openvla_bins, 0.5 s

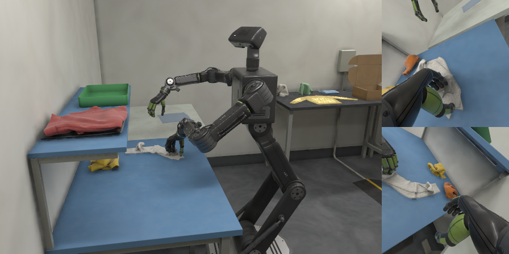R -212 -81 2139, -5 96 26, -73 15 -67, 57, tips 15 11 124, 21 82 125, 4 83 125, -13 84 122, -28 86 109. L -78 142 1880, -1 94 34, 66 26 -70, 48, tips 15 -15 125, 21 -78 126, 4 -78 126, -13 -79 122, -28 -81 109. Base. Camera 1574, -1 -95 -31

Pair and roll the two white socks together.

128 128 128 128 128 128 150 128 128 128 128 128 128 128 128 128 128 128 128 128 128 128 127 130 129 131 127 132 128 128 128 128 128 128 128 128 128 128 128 128 128 128 128 128 128 128 128
